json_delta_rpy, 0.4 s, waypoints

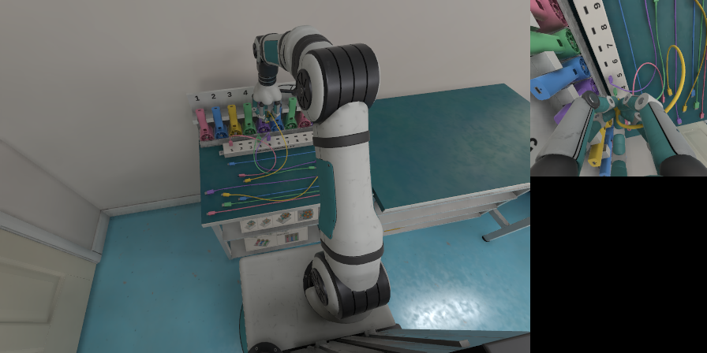R 670 51 180, -2 -1 -100, -33 94 0, 9, tips 0 -14 145, 10 -3 143, 6 8 143, -7 11 144, -11 -3 144. Base. Head -10 56. Camera 13 175 756, 55 -10 -83, -17 -99 0

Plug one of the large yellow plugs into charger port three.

{"arm": {"position": {"x": 13.2, "y": 72.3, "z": -60.8}, "rotation": {"roll": 0.3, "pitch": -0.9, "yaw": -0.4}, "grip": 0.00, "thumb": {"thumb_x": 0.0, "thumb_y": 16.0, "thumb_z": -10.0}, "index": {"index_x": -18.0, "index_y": 6.0, "index_z": -13.0}, "middle": {"middle_x": -11.0, "middle_y": -15.0, "middle_z": -13.0}, "ring": {"ring_x": 13.0, "ring_y": -18.0, "ring_z": -15.0}, "little": {"little_x": 20.0, "little_y": 6.0, "little_z": -15.0}}}
